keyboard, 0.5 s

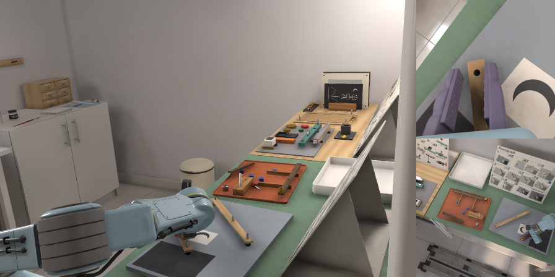R -105 522 951, -22 62 75, 96 0 28, 25. Base. Camera 559, -2 28 96, 100 7 0

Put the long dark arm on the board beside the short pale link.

> d4 r31 s5 x1
